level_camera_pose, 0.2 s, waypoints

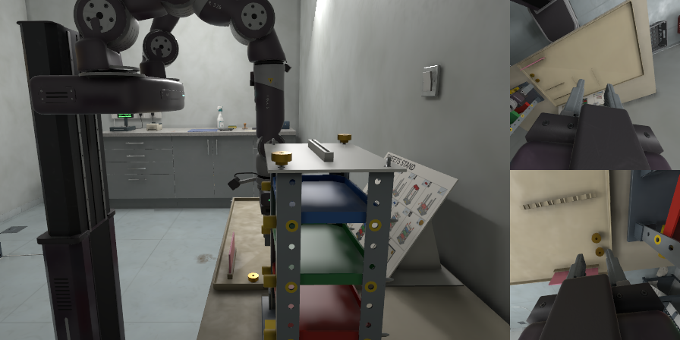R 33 327 782, -1 100 0, 4 0 -100, 40. L 30 24 1229, 0 100 0, 58 0 81, 39. Base. Camera 444, 0 20 98, 100 1 0
R508582446499600500504500400040 L507506557500600500558500581039 B500500500

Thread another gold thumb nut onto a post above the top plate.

R508590445500600500500500400040
